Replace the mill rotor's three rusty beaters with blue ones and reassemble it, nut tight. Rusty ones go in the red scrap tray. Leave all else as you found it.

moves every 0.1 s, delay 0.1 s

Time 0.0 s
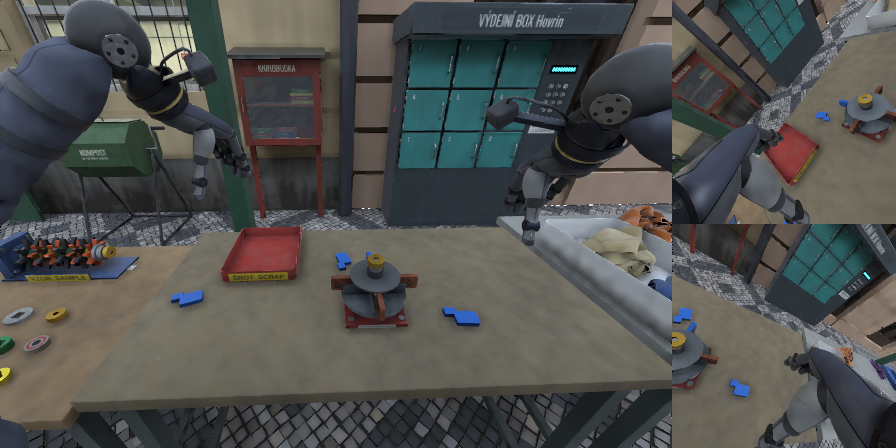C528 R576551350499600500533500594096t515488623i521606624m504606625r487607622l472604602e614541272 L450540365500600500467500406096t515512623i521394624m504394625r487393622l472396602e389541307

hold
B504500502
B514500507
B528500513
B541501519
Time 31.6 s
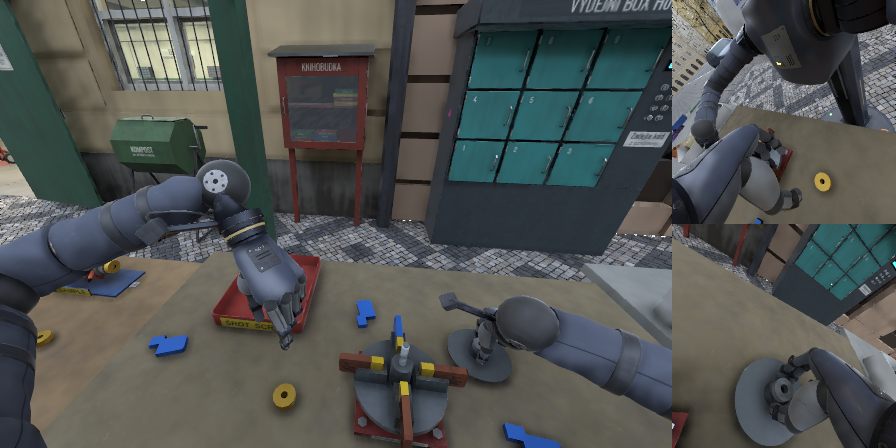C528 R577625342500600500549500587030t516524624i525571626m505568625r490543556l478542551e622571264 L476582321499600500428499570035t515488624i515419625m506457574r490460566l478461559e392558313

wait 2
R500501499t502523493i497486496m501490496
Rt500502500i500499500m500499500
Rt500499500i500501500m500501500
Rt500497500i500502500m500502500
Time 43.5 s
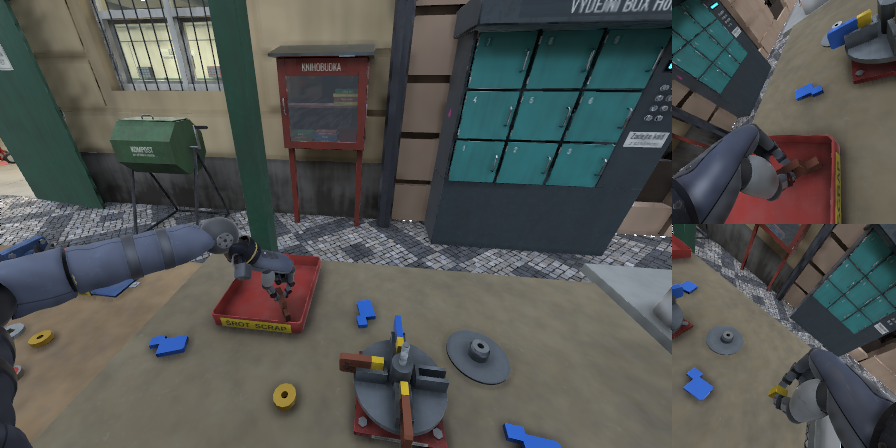C528 R612572298500600500513500599000t515538624i516558625m507545563r490542556l478542551e637556206 L466617373499600501414500449000t515465624i516444626m507455563r490457556l478458551e387559309

Rt504525489i505473487r500501500
L500501499
Lt505472488
L500499500
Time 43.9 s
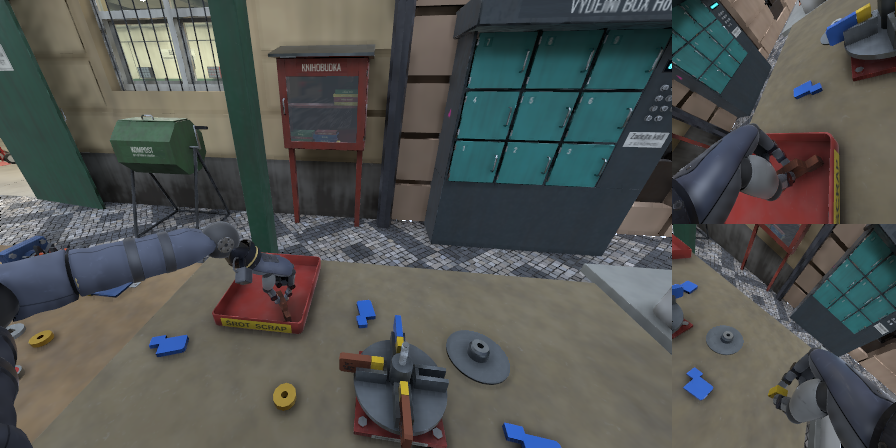C528 R612572298500600500513500599000t515538624i517558625m507545563r490543556l478542551e637556206 L466618373499600501414500449000t515465624i516444625m507455563r490457556l478458551e387560309

hold
hold
hold
L500499500
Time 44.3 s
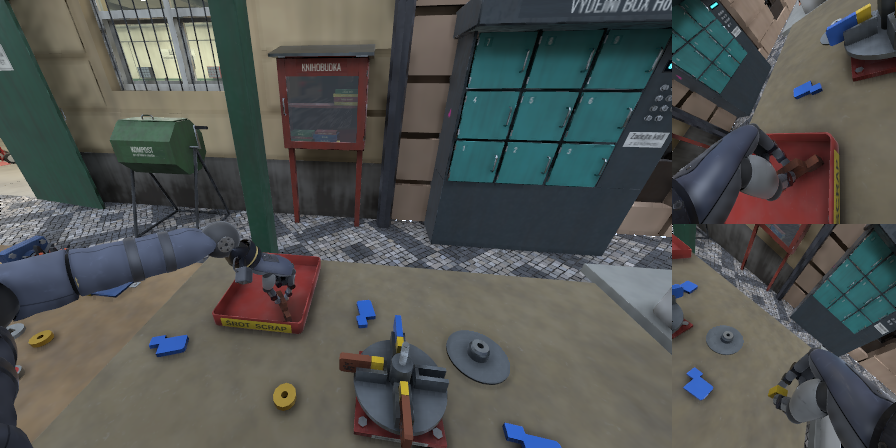C528 R612572298500600500513500599000t515538624i517558625m507545563r490543556l478542551e637556206 L466618373499600501414500449000t515465624i516444626m507455563r490457556l478458551e387560309

hold
hold
hold
Lt505473488i505526487
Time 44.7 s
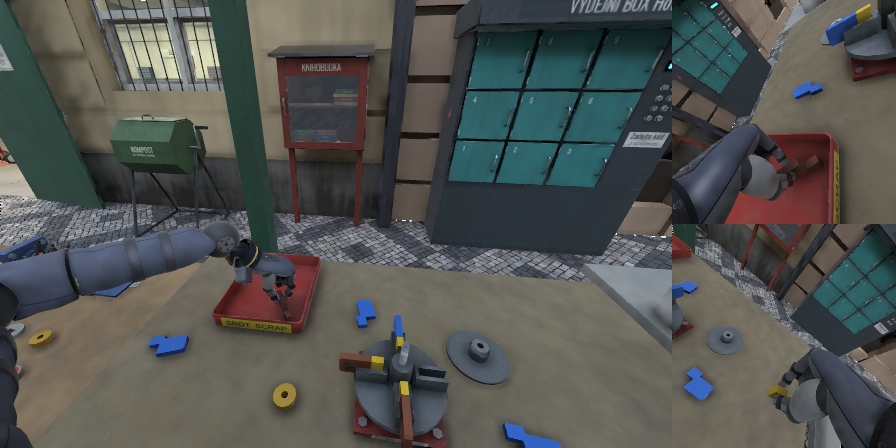C528 R612572298500600500513500599000t515538624i517558625m507545563r490543556l478542551e637556206 L467618373499600501414500449000t515465624i516444626m507455563r490457556l478458551e387560309

L500501500t502487495i502513495
Rt505525489 L500502500t500501500i500499500
L500502499t500502500i500498500
Lt500502500i500497500
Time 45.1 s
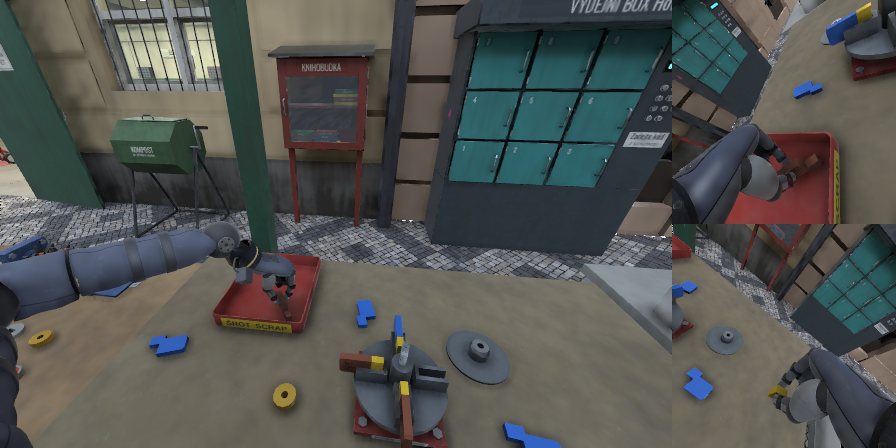C528 R612572298500600500513500599000t515538624i517558625m507545563r490543556l478542551e637556206 L467618374499600501414500449002t515466624i516443626m507455563r490457556l478458551e387560309

Lt500503500i499497500
L500498500t500508500i499492500m500501503r500501502l500501502
L500488500t500507500m500502504r500501504l501502503
L501475500t500501500i499497500m500501507r501503505l501502506
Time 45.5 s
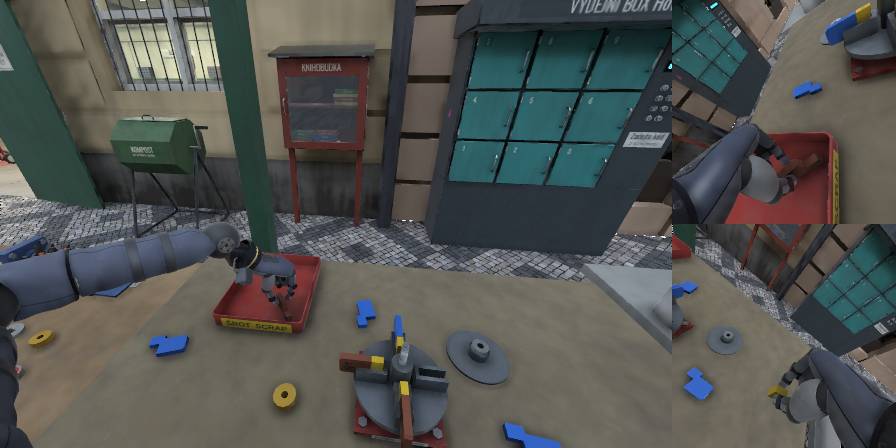C528 R612572298500600500513500599000t515538624i517558625m507545563r490543556l478542551e637556206 L467618373499600501414500449010t515472624i515437626m507456564r490458557l478459552e387560309

L507461500502496501500t501506500i500492500m500500504r500501506l500500504
L515456499504491503500t500514500i500484500m500500503r500500504l500500503
L529473498506483506500t500522500i500478500m500500502r500499503l500500502
L541494499509476508500m499500505r500500502
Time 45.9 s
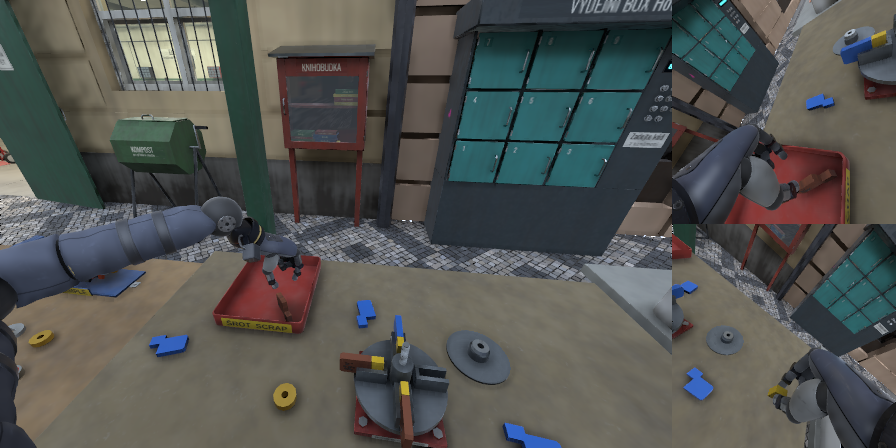C528 R612572298500600500513500599000t515538624i517558625m507545563r490543556l478542551e637556206 L471602374496600505419500441026t515482625i515424626m507457570r490459563l478460557e388557310

R501500501 L549506499510473510500r500500502
L554510500510469512500l501500501
L558513501510467514500m500500501r500501501
L560514501508466516500e606493539
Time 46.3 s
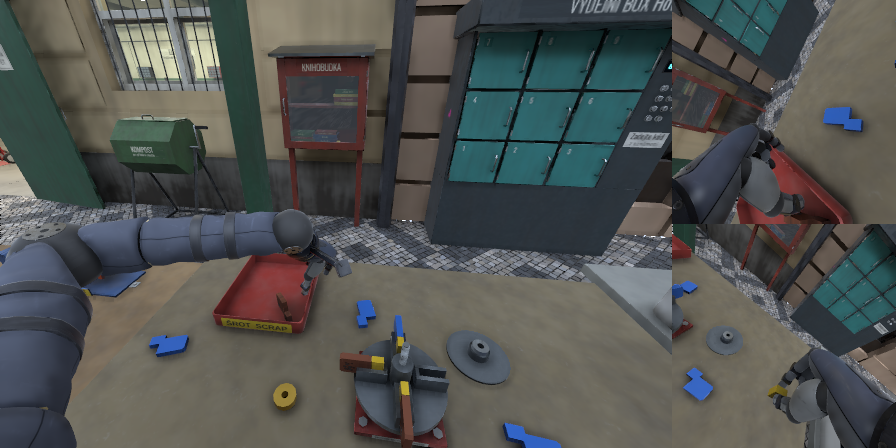C528 R612572298500600500513500599000t515538624i517558625m507545563r490543556l478542551e637556206 L492605374476596513451499413046t515495624i515412626m506457574r490459565l479460559e407553325

L559514501506466517500l500501501
L552515501504470516500
L544518500501474514500
L536520500500478511500
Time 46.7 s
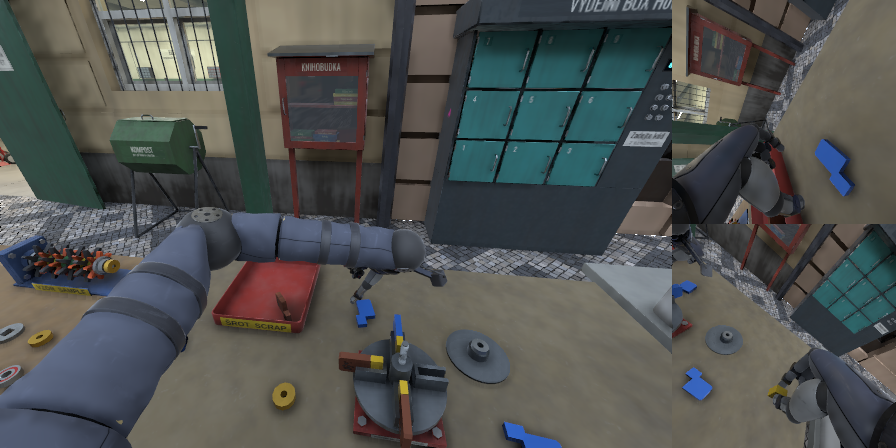C528 R612572298500600500513500599000t515538624i517558625m507545563r490543556l478542551e637556206 L516611374448586499500499400046t515496624i515412626m506457574r490460566l479461560e462554336

L523522500500486507500
L510521500500494504500
L502513500
hold
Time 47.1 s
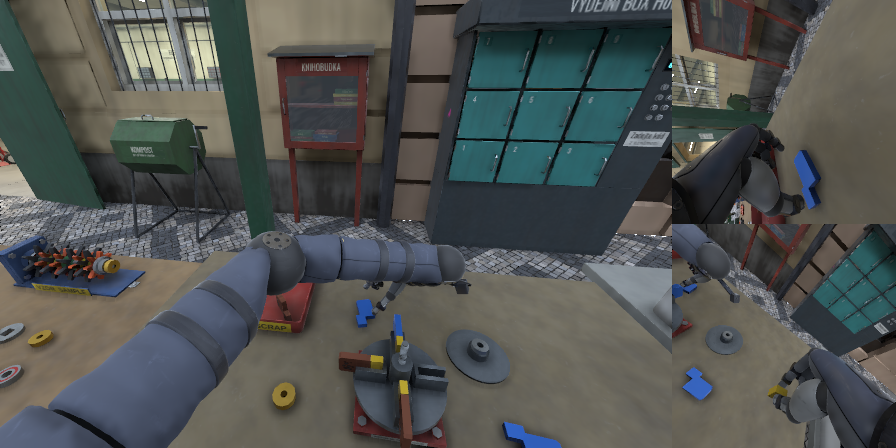C528 R612572298500600500513500599000t515538624i517558625m507545563r490543556l478542551e637556206 L522618374442581492514500401046t515495624i515412626m506457574r490460566l479461560e476560332

hold
hold
L501505500
L500511500
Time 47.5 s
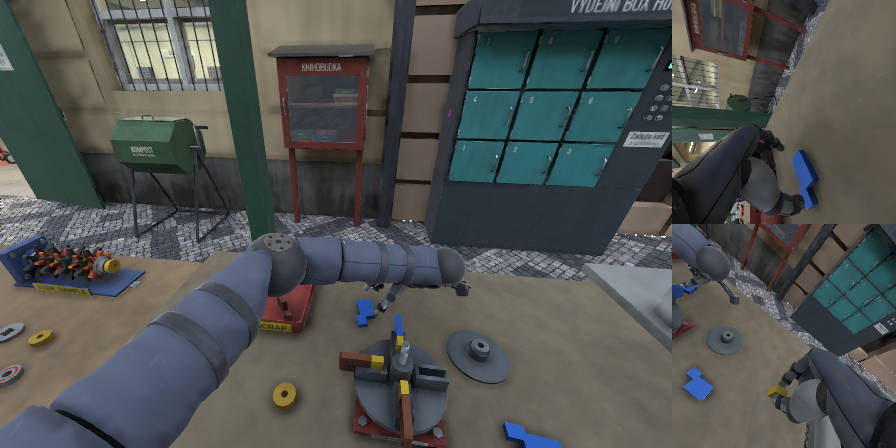C528 R612572298500600500513500599000t515538624i517558625m507545563r490543556l478542551e637556206 L522619374443582492514500401046t515495624i515412626m506457574r490460566l479461560e477561332

L499514500
L499513501t500496500i500502500e502504499
Rt506525489 L500512500t500488500i500510500
L500511500
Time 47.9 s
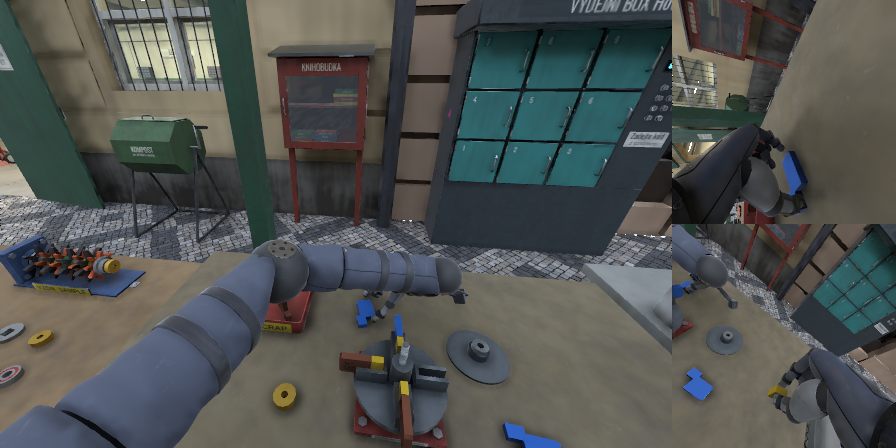C528 R612572298500600500513500599000t515538624i517558625m507545563r490543556l478542551e637557206 L522625374443582492514500401044t515494624i515413626m506457574r490460566l479461560e478564332

L500507500t500489500i500510500
Lt500501500i500501500
Lt502487498i502514498m500500498r500499498l500499498
Lt503473494i503527494m500500497r500500497l501500497
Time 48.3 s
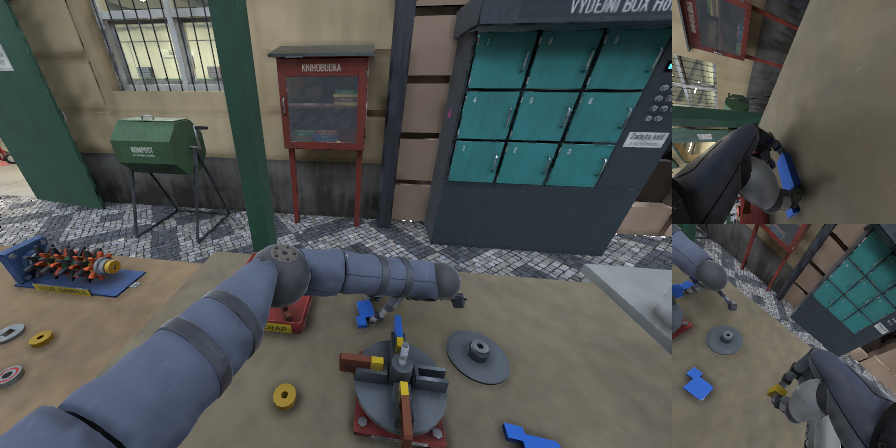C528 R612572298500600500513500599000t518537624i517558625m507545563r490543556l478542551e637556206 L522628374443582492513500401034t514487625i514419626m506457574r490460566l479461560e478566332

Lt503466491i504534491m500500497l501499497
Rt502525489 Lm500500497r500500497l501499497
Lt504463490i505537489m500500497r500500497
Lm500500497l500500498
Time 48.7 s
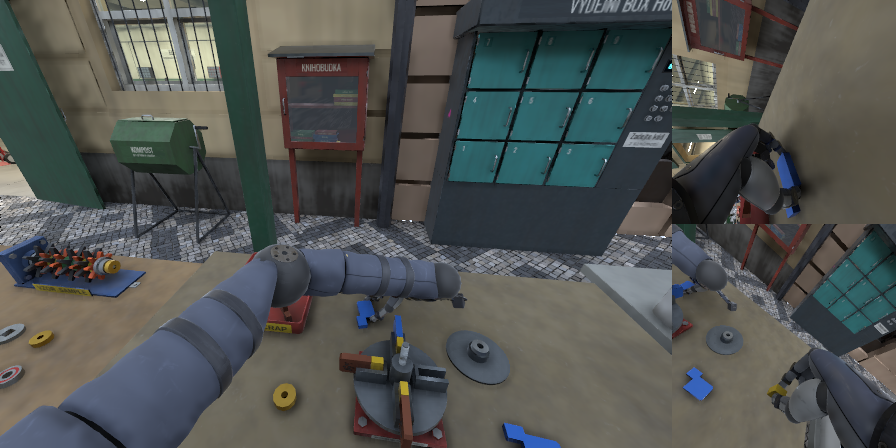C528 R612572298500600500513500599000t517537624i517558625m507545563r490543556l478542551e637556206 L522628374443582492513500401031t515485624i515421625m506457571r490460562l479460556e478566332

L500499500m500500497r500500497l500500498
L500489500
L500476500m500500497r500499497l500499498
L500459499500502498500
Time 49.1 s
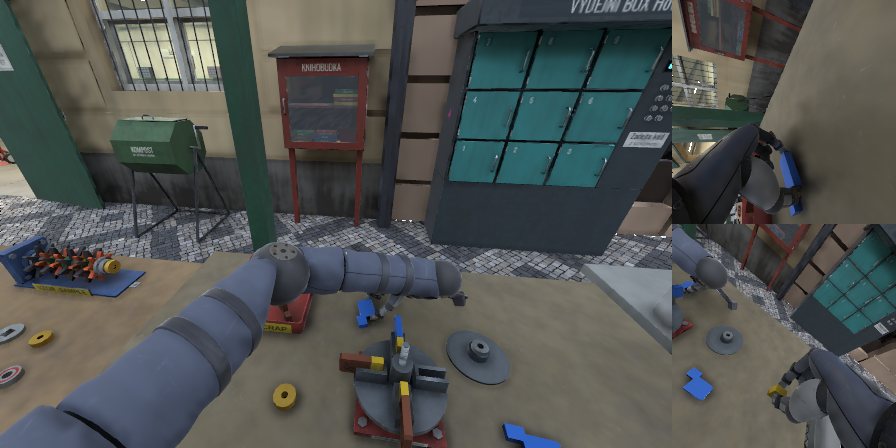C528 R612572298500600500513500599000t517537624i517558625m507545563r490543556l478542551e637556206 L522625374443582492513500401031t516485624i517421626m506457567r490460559l479460554e478565332

L501447496501504497500m500500497l500499498e487467504
L504441489501509492500r500499499
L506442482500515487500
L508452476498523480500t503463489m500499499r499499499
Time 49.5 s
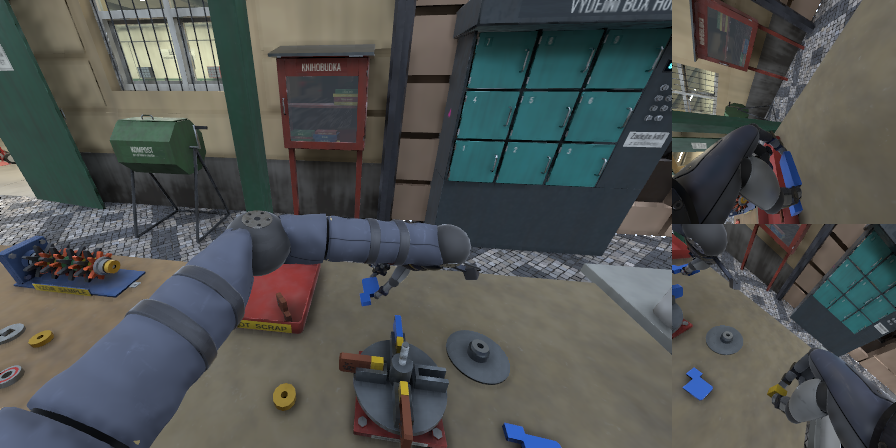C528 R612572298500600500513500599000t517537624i517558625m507545563r490543556l478542551e637556206 L524602371450587499503500400031t516485624i518421626m506456564r490459557l478459551e471552334

L510464471496529476500
L511478468492531474500e443501504
L511490468489532474500m500499499r500498499
L512497469486532475500
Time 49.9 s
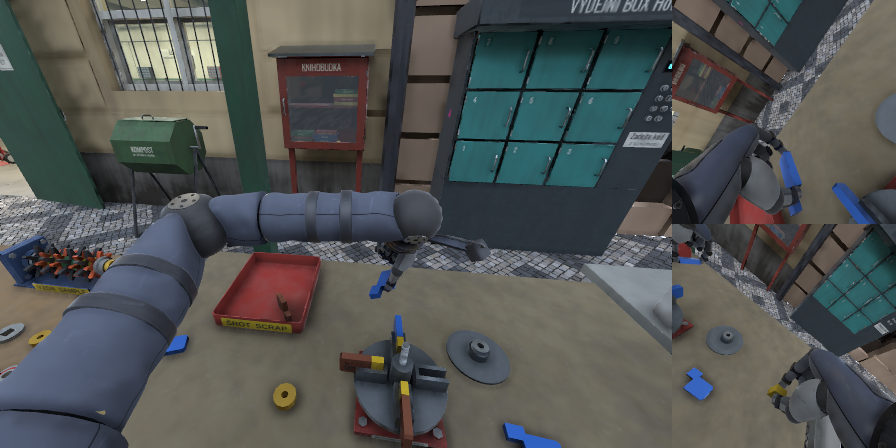C528 R612572298500600500513500599000t517537624i517558625m507545563r490543556l478542551e637556206 L531589357490599505456499410031t516485624i518421626m506455563r490458556l478459551e444549336

L513500471483532477500
L514500472480532479500
L515501472478531481500
L516501473477531484500
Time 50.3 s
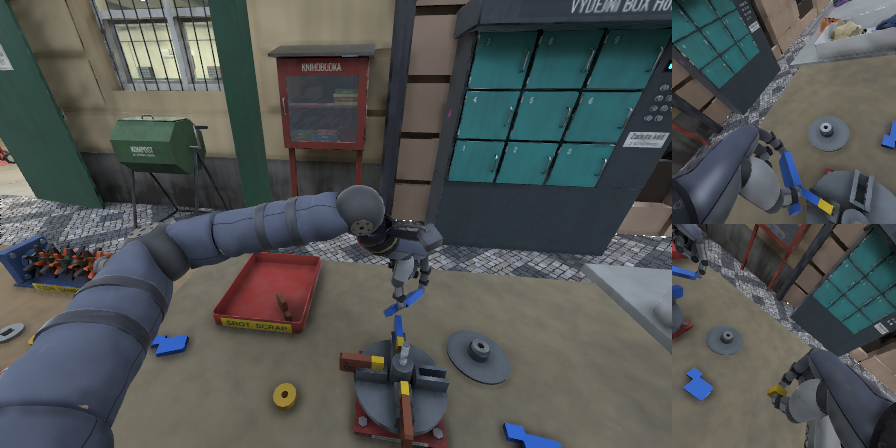C528 R612572298500600500513500599000t517537624i517558625m507545563r490543556l478542551e637556206 L537589345514597480423498437032t515485624i518421626m506455563r490457556l478459551e433558335

Rt501525489 L517501474475531486500t505463489
L518502474473532489500
L519503473472531492500
L519506474474529496500
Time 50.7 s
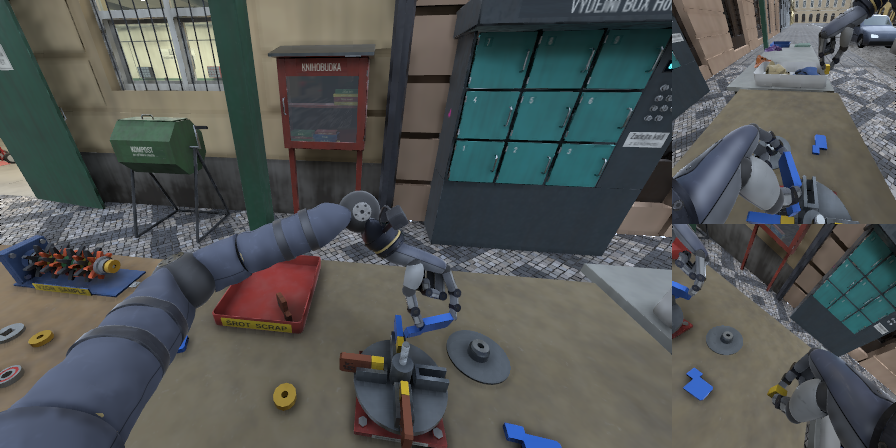C528 R612572298500600500513500599000t516537624i517558625m507545563r490543556l478542551e637556206 L544589332512579440402499479032t515485624i517421626m506455563r490457556l478459551e438572335

L517510476477526499500
L511516483484518500500
L505519491492509500500t506463489e518510495
L500513497
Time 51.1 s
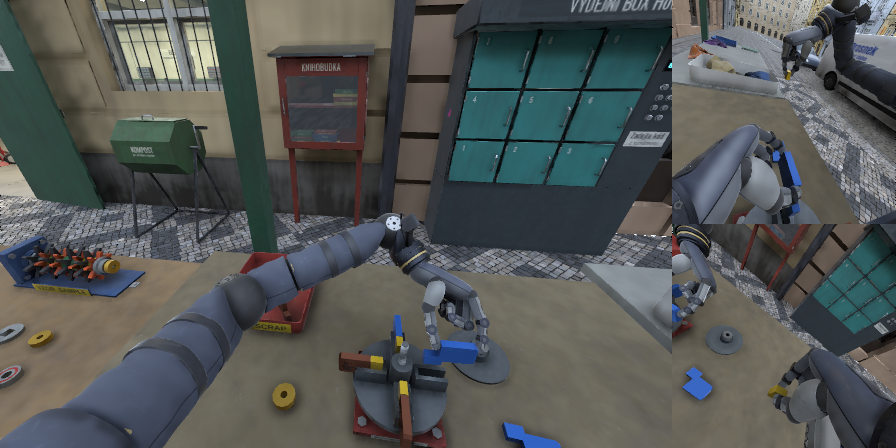C528 R612572298500600500513500599000t516537624i517558625m507545563r490543556l478542551e637556206 L549594323490558419401500512032t515485624i517421626m506455563r490457556l478459551e458582334

hold
hold
hold
hold
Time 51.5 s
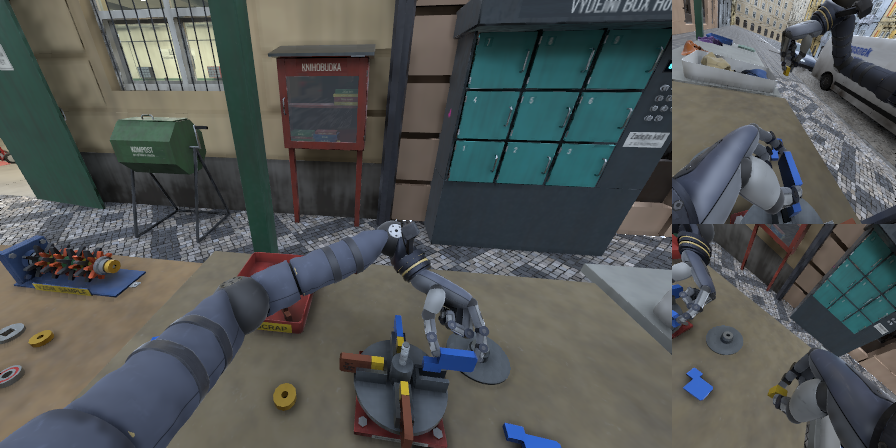C528 R612572298500600500513500599000t516537624i517558625m507545563r490543556l478542551e637556206 L549596322489558419401500513032t517485624i517421626m506455563r490457556l478459551e460583333

L500501501501500502500
L499503502502499503500
L500504501
L500504500501500501500
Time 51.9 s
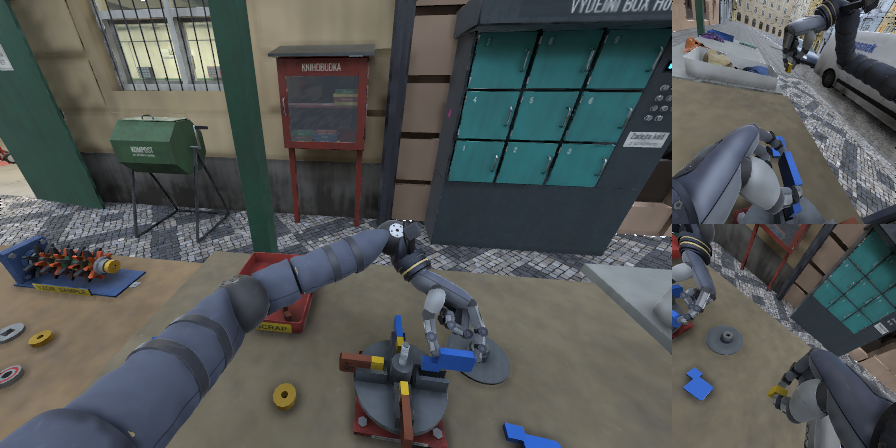C528 R612572298500600500513500599000t515537624i517558625m507545563r490543556l478542551e637556206 L549597323488559420401497512032t517485624i517421626m506455563r490457556l478459551e460582333

L500505500
L500505500
L500505500
L499504500
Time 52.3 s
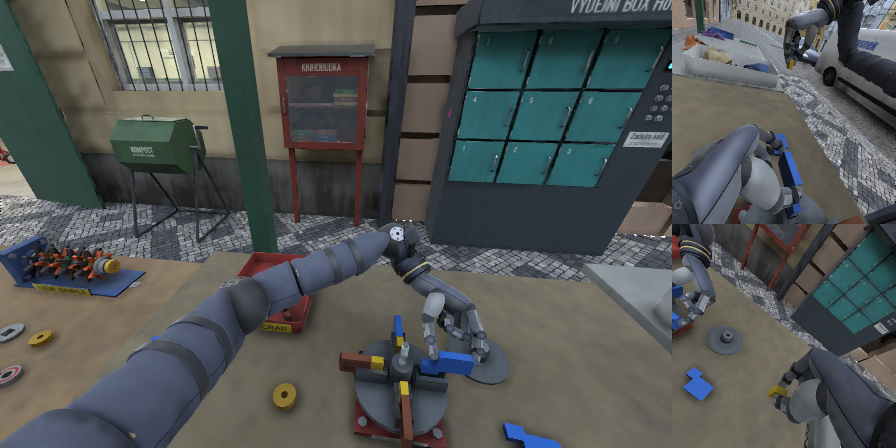C528 R612572298500600500513500599000t515537624i517558625m507545563r490543556l478542551e637556206 L549600323488559420401496513032t517485624i517421626m506455563r490457556l478459551e460583333

L499504500
L500504500
L500504500
L500504500
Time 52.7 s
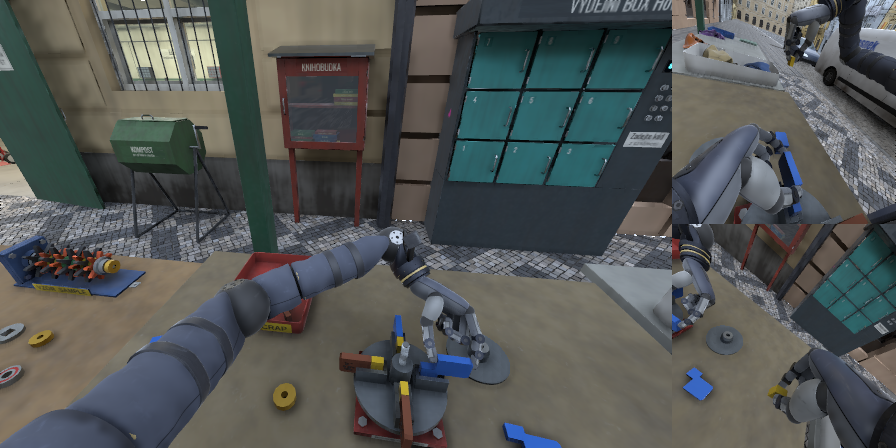C528 R612572298500600500513500599000t515537624i517558625m507545563r490543556l478542551e637556206 L549602323488559420401496513032t517485624i517421626m506455563r490457556l478459551e460584333

L499505500
L499505500
L500504500
Rt504524490i505473486 L500504500
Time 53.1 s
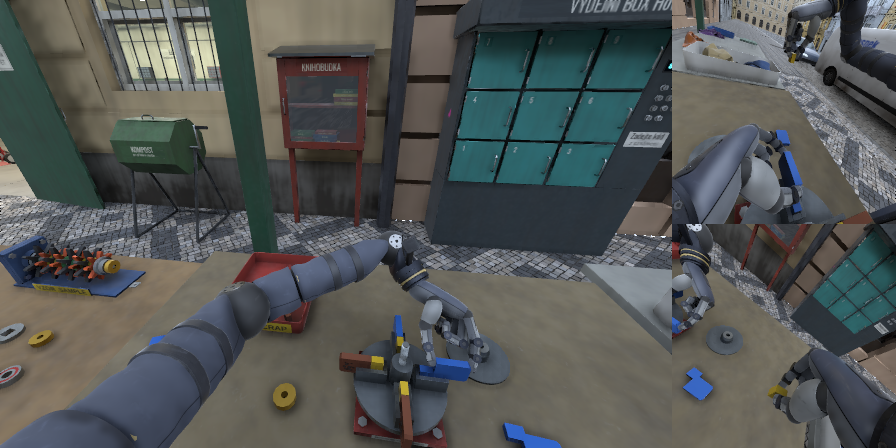C528 R612572298500600500513500599000t515537624i517558625m507545563r490543556l478542551e637556206 L549604323488559420401496513032t517485624i517421626m506455563r490457556l478459551e460585332

L500504500
L500505500
L500504500
L499504500
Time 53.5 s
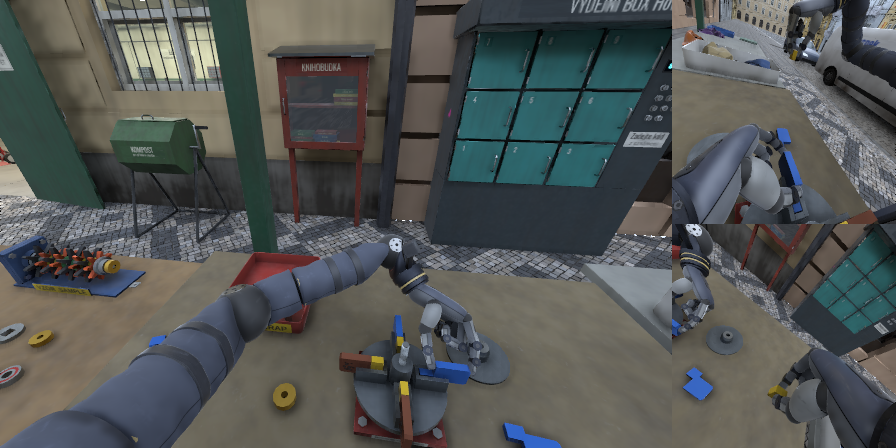C528 R612572298500600500513500599000t516537624i516557625m507545563r490543556l478542551e637556206 L549606323488559420401496513032t517485624i517421626m506455563r490457556l478459551e460586332

L499504500t506463489i502536489
Rt503526489i505474487 L500505500
hold
L499501500
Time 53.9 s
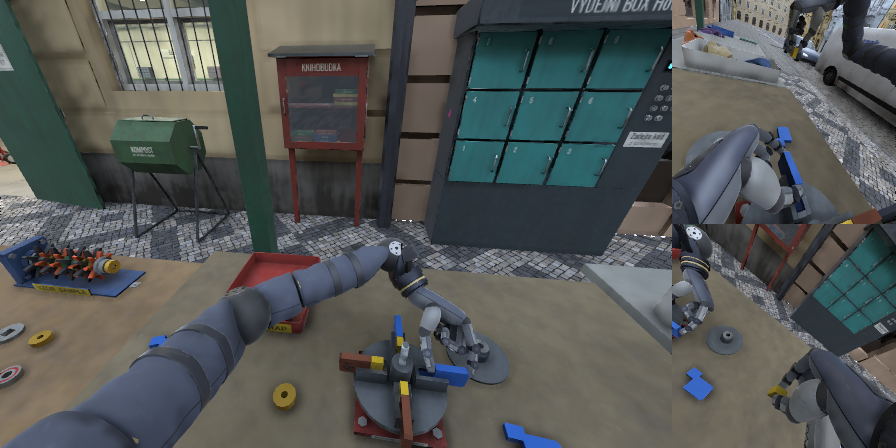C528 R612572298500600500513500599000t516537624i516557625m507545563r490543556l478542551e637556206 L549608323488559420401497513032t519485624i515421626m506455563r490457556l478459551e460588332

hold
Lt503464489
L500499500500500500500
hold
hold
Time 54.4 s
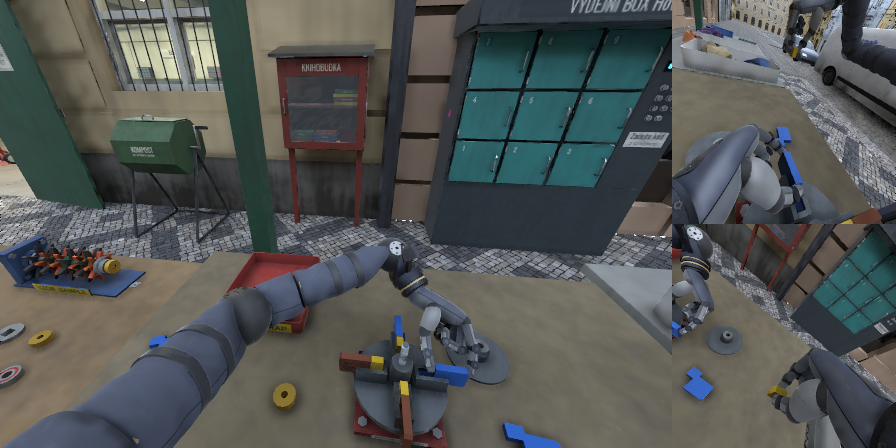C528 R612572298500600500513500599000t516537624i517557625m507545563r490543556l478542551e637556206 L549608323487559420401497513032t518484624i515421625m506455563r490457556l478459551e461588332

hold
L500499500500500500500
Lt502464489
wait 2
Lt502465490i505535490
L499501500500499501500t501483497i502517497
R498500500 L499502500500498501500t500501500i499500500
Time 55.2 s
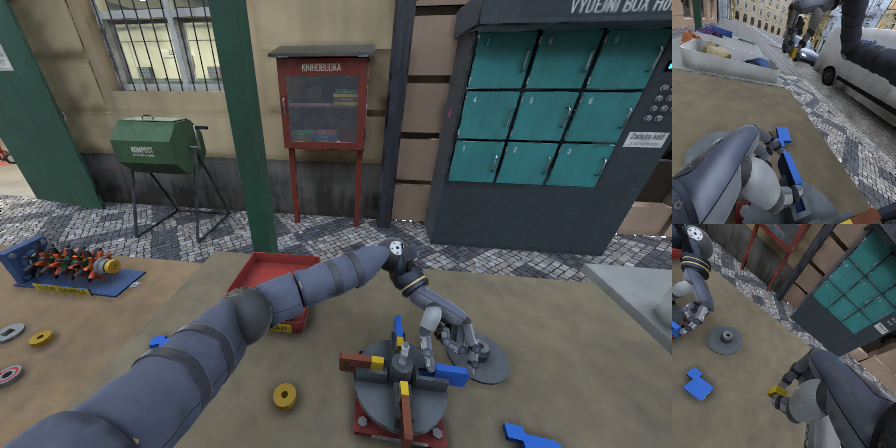C528 R612572298500600500513500599000t516537624i517557625m507545563r490543556l478542551e637556206 L549608323487559420401497514032t518484624i515421625m506455563r490457556l478459551e461588332

R489503503 Lt500502500i498499500
R479506507 Lt500503500i499498500
R466509512 Lt500503500i500497500
R456511515 L499499500t499509500i500491500m500501503r500502502l500501502
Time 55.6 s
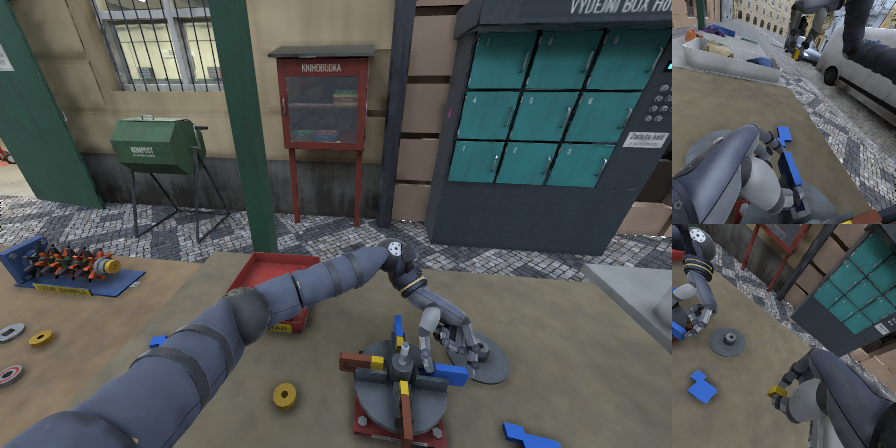C528 R607573299500600500513500599000t516537624i517557625m507545563r490543556l478542551e637556209 L549608323488559420401496512036t518488624i514419626m506455563r490457556l478459551e460588332

R450513517 L500489500500501500500i500494500m500502507r500501503l501503503
R447514518 L499477501t498504500i500498500m500502507r500502507l501502505
R446515518e493497554 L497464502502500500500m500501507r500500504l500501503
R445514518e489495556 L491457505505500499500t499498500i501501500m500500505r500501502l500500502
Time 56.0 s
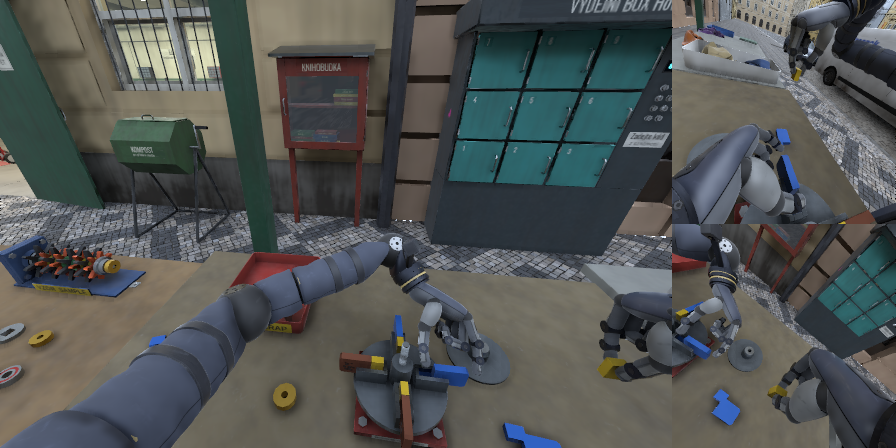C528 R587579306500600500513500599000t516537624i517557625m507545563r490543556l478542551e637556227 L549604323487559420401496513046t517495625i514412626m506457568r490458559l479461554e460586332

R445513518 L476462514511500498500r500500502l500500502
R445514517 L461474523518501497500m500499502
R445515518t502526489 L452484528522501496500r500500502e456479505
R446515518 L451489528523501496500r500500502l501500502e453482501
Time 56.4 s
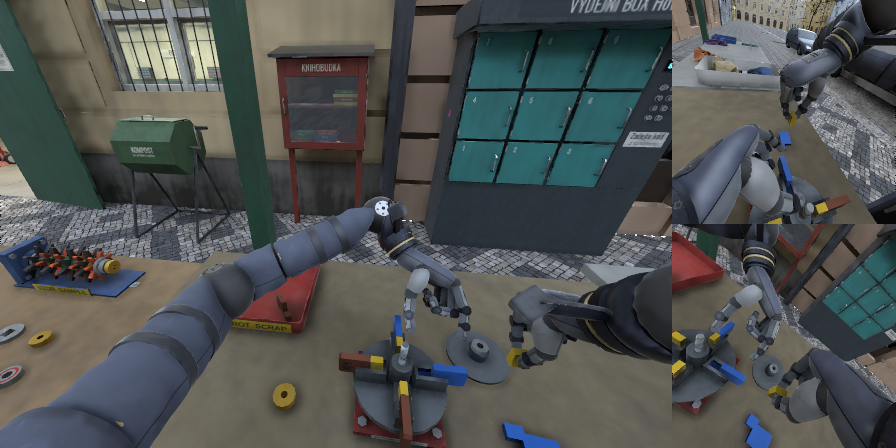C528 R563585314500600500513500599000t516537624i517557625m507545563r490543556l478542551e630555252 L539589329489572431401496512044t516494624i515413626m506457573r490459563l478461557e451576336

R452516516 L451492528523501496500e455485498
R459518513 L451492528523501496500e454488494
R474520508501500500500 L451492528523501496500r500501501l500500501
R488519503 L452492527522501496500
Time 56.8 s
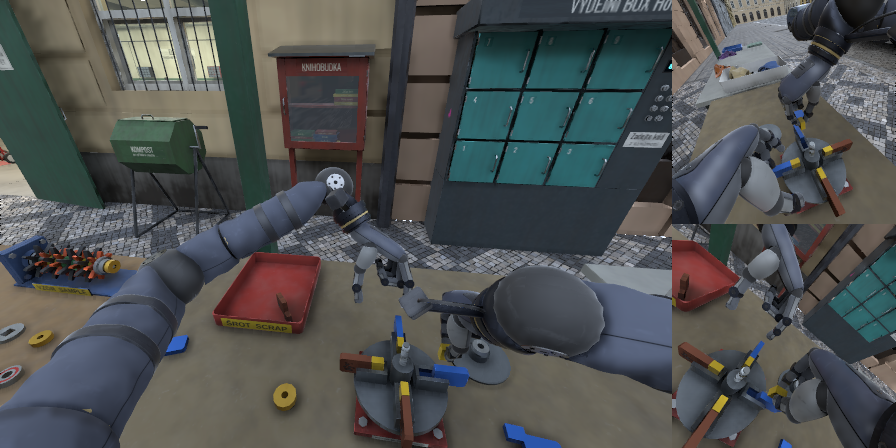C528 R542593321500600499513501599000t515537624i517557625m507545563r490543556l478542551e616556273 L518586343494592460401498512044t516494624i515413626m506456574r490459565l479461559e431570334

R498511500 L456493525521501497500r500501501
L461494522519500497500
R501500500 L469495517515500498500
L478497512510500498500
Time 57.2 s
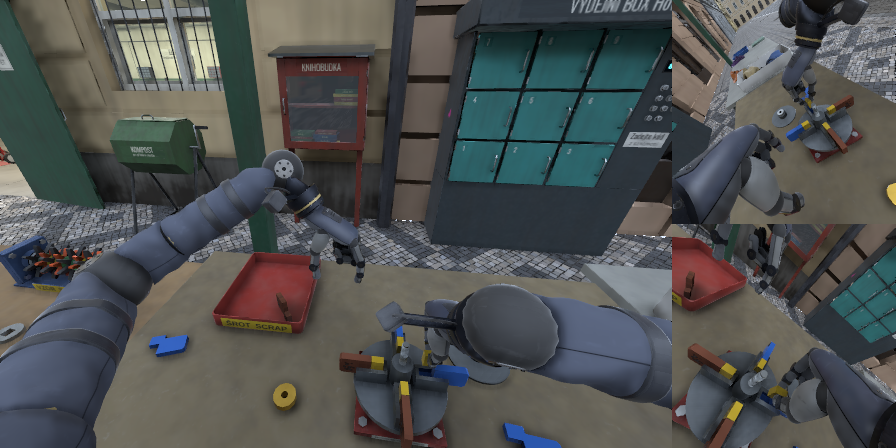C528 R539598322500600500513500599000t515537624i517557625m507545563r490543556l478542551e614559275 L499583355499600491401500513044t516494624i515413626m506456574r490460566l479461560e414568329

L490499506505500499500
L498500502
hold
hold
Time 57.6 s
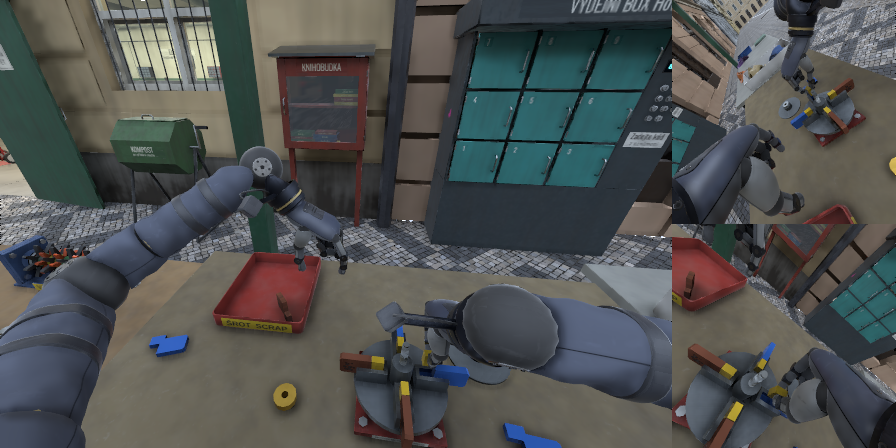C528 R539598322500600500513500599000t515537624i517557625m507545563r490543556l478542551e614559275 L493582358501600501401500513044t516494624i515413626m506456574r490460566l479461560e409567326

hold
R499502500500501500500
R499504500500502500500
R499505500500502500500
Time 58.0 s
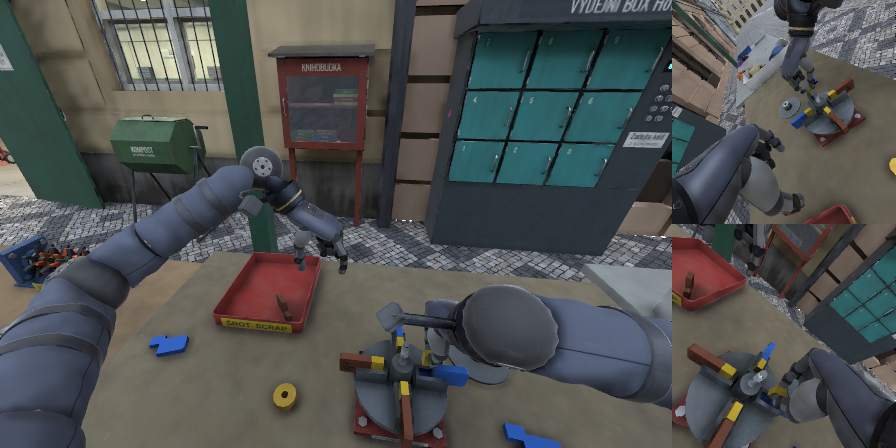C528 R539598322500600500514500599000t515537624i517557625m507545563r490543556l478542551e614559275 L493582358500600500401500513044t516494624i515413626m506456574r490460566l479461560e409567326

R499504499
R500504499
R500505500
R501505500
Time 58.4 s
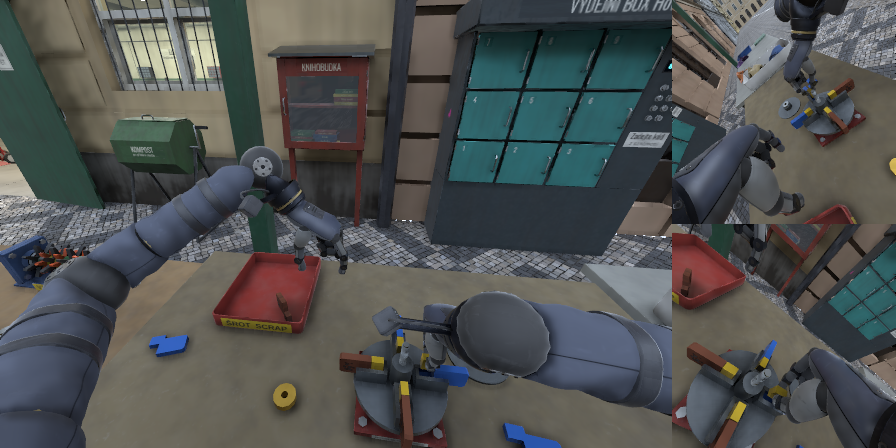C528 R539600322500600500515500599000t515537624i517557625m507545563r490543556l478542551e613560276 L493582358500600500401500512044t516494624i515413626m506456574r490460566l479461560e409567326

R501505500
R501505499
R501504499
R501504500
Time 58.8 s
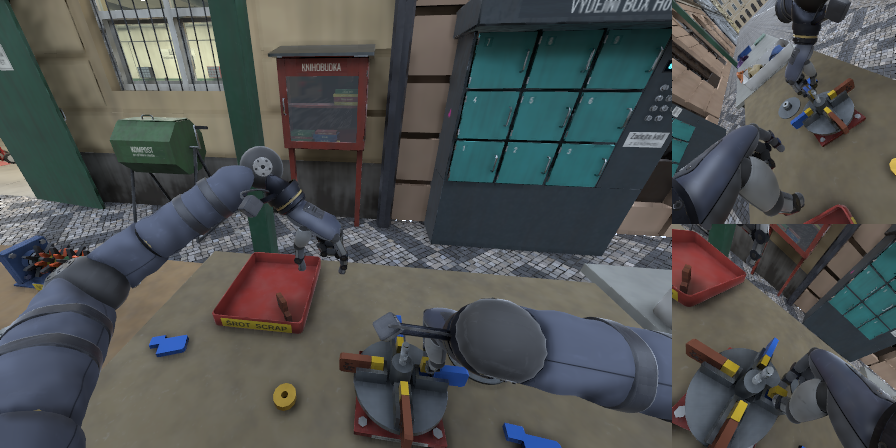C528 R539603322500600500515500599000t515537624i517557625m507545563r490543556l478542551e614561276 L493582358500600500401500512044t516494624i515413626m506456574r490460566l479461560e409567326

R500505500
R500505500
R500505500
R500505500
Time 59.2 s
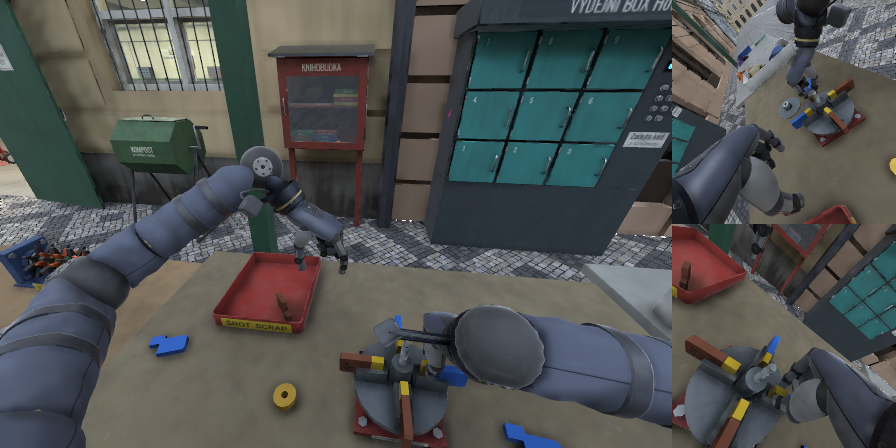C528 R539605322500600500515500599000t515537624i517557625m507545563r490543556l478542551e614562275 L493582358500600500401500513044t516494624i515413626m506456574r490460566l479461560e409567326

R500504500
R500502500
hold
hold
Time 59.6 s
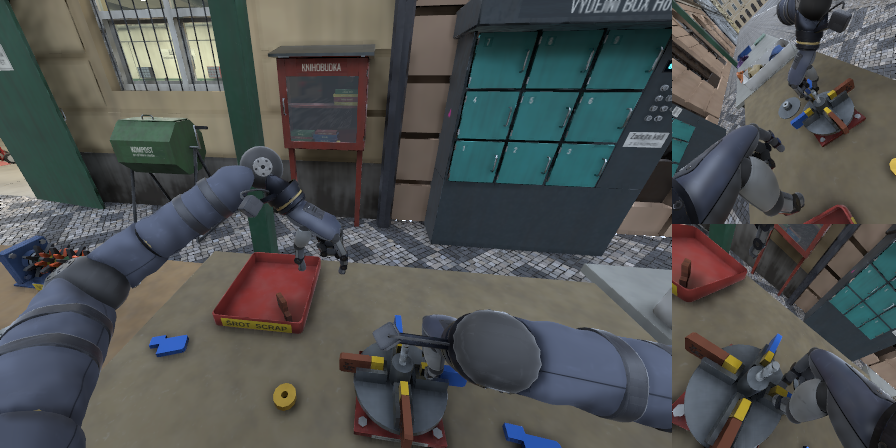C528 R539606322500600500515500599000t515537624i517557625m507545563r490543556l478542551e614563275 L493582358500600500401500512044t516494624i515413626m506456574r490460566l479461560e409567326

Rt502514496i502486495 L491500499500493500500
Rt499500500i500499500 L481500497500485500500e475496485
R500501499t500499500i500502500 L469500495500477500500e462492475
Rt500498500i500503500 L461500494500470500500e458493468
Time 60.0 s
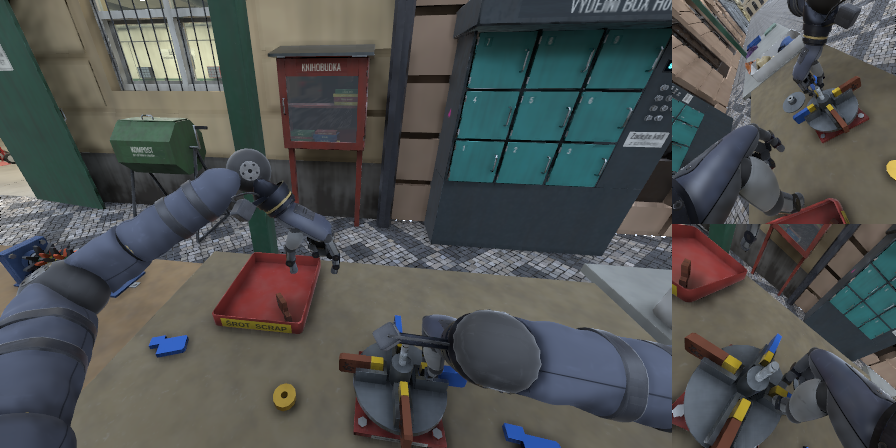C528 R539607322500600500515500599001t515535625i516559625m507545563r490543556l478542551e614563275 L487583358500600500400500497044t516494625i515413626m506456574r490460566l479461560e404567323

Rt500497499i500503499 L455499493500465500500e455493460
R500498500t500500499i500499500 L453499493500463500500
R500488499t500492500i499506500m500499503r500498502l500499502 L456500493500465500500
R500475500500502500500m500498504r500497504l500499503 L461499493500469500500
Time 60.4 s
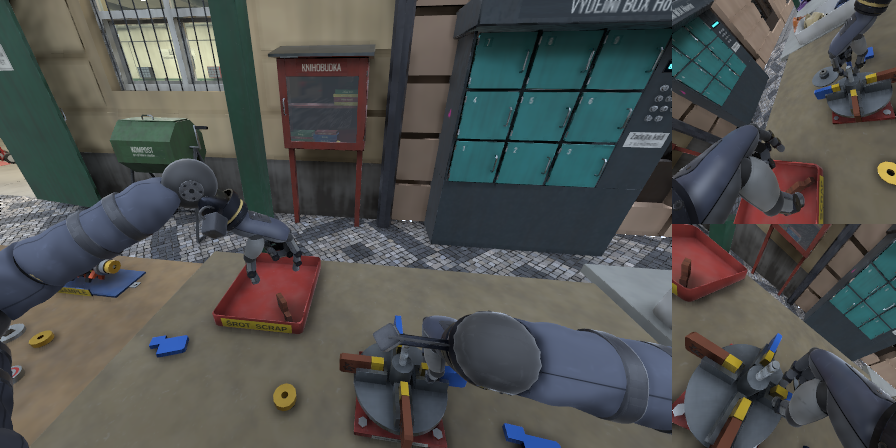C528 R539606321500600500515500599004t515533624i516561625m507545563r490543556l478542551e614564275 L468583355500600501415500448044t516494625i515413626m506456574r490460566l479461560e385563307

R498464501500509500500m500499507r500498507l501498506 L470499495500476500500
R495461501500519500500l501499504e481465516 L480500497500483500500
R492471501500530500500m500500503r500500503e468451520 L490501499499491500500
R490483502500539500500m500500502r500500502l500500502e460442519
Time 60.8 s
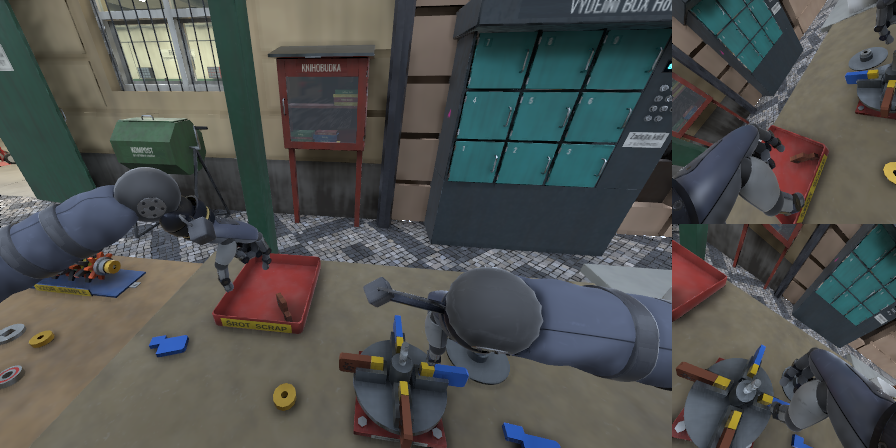C528 R538591322499600500535500594014t515526624i516567625m507543570r490541563l478540556e610554279 L457582353500600501436501423044t516494625i515413626m506456574r490460566l479461560e376560294

R490489502500543499500m500500502r500500502e453441515
R491490502500544499500r500500502e450444509 L500500500
R491491501500543500500m500500502r500500502l500500501e450450503
R490492501501543500500m500500502l500500501e449455498
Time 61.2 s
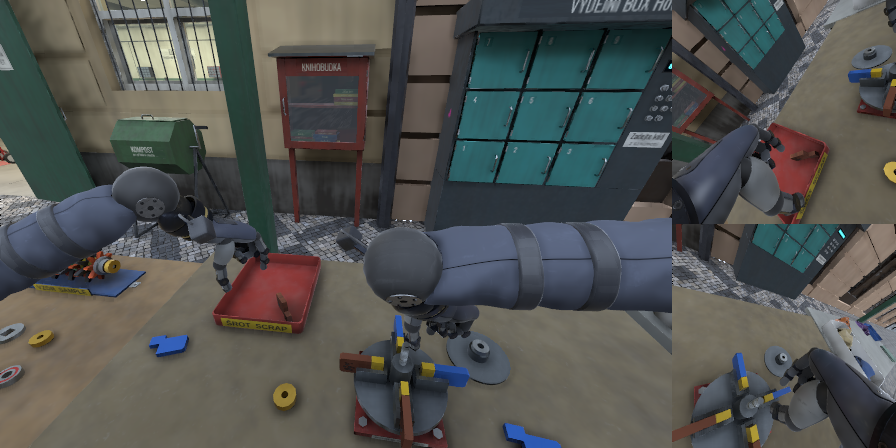C528 R534587322500600500584500555014t515526624i516567625m507543572r490541565l478540558e591529285 L456583353500600500436500423044t516494625i515413626m506456574r490460566l479461560e377560293

R490494502501543500500i499500500m500500502e454473500
R490496502500543500500e469505512
R491499502500543501500l501499501e480522518
R492502502500543501500e480515513
